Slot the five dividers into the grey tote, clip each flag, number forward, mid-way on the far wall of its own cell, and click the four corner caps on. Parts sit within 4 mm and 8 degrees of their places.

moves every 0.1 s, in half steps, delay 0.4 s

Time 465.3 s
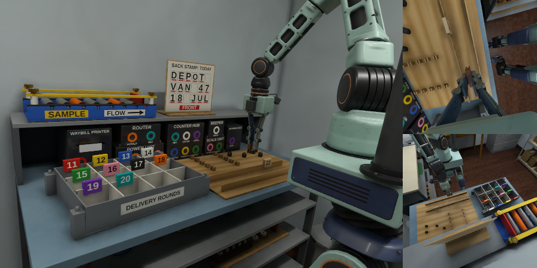C513 R548561480501600500564499423011e597425448

R406500449501498502500e446516508
R405500447
R406500449499498503500
R405500447
R405500447498498501500
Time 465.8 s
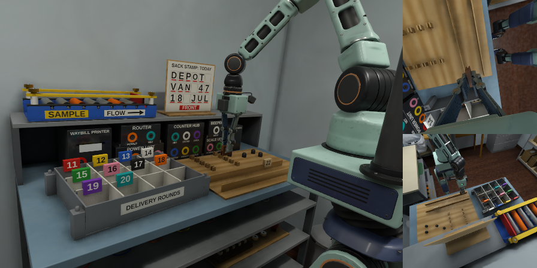C513 R522561465501600500565499424011e581428449

R406500449
R406500449499498503500
R406498449
R406498449501498502500
R411502450
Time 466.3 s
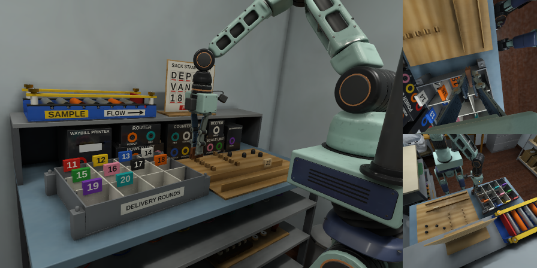C513 R496561451501600499566499425011e563435450

R426518459499498503500
R446532471
R471538485
R492532495
R501518502
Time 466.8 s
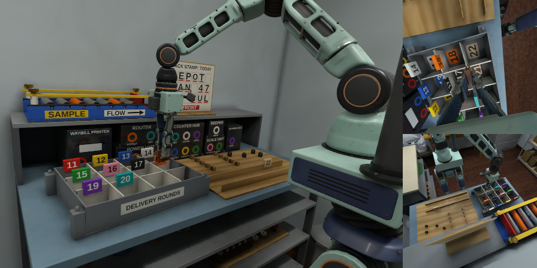C513 R472563437501600499567499426011e545444446

R501506502500500500500
hold
hold
hold
R502504499
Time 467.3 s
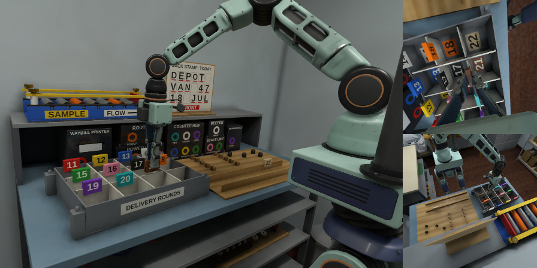C513 R468569435500600499568500426011e540449446

R501508497
R501512497
R500514500
R500516500
R500518500
R500522500e493516507
